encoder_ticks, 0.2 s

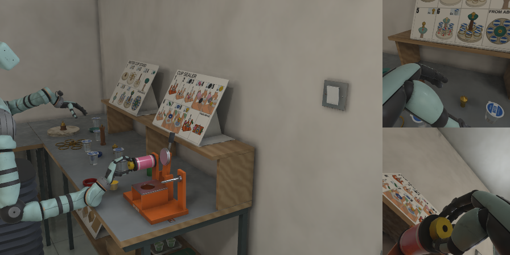R joints 3 17 1 98 10 41 -14, 519 -316 150, 100 0 0, 0 0 100, 30, tips 7 17 104, 20 58 105, 4 61 105. L joints 26 71 -7 136 66 -89 137, 490 265 252, 46 -54 -70, -76 -64 0, 76, tips 13 5 104, 18 -83 106, 3 -84 105. Torso joints 228. Base. Camera -50 -1712 731, 51 81 -27, 85 -53 0
2077,2242,2064,3161,2156,2511,1890,30,7,17,104,20,58,105,4,61,105,2344,2851,1966,3598,2804,1041,3607,76,13,5,104,18,-83,106,3,-84,105,228,0,0,2048

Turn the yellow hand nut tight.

2078,2195,2077,3165,2203,2506,1914,15,22,39,98,17,46,101,3,52,102,2345,2851,1964,3598,2804,1039,3608,77,13,5,104,18,-83,106,3,-84,105,228,0,0,2048
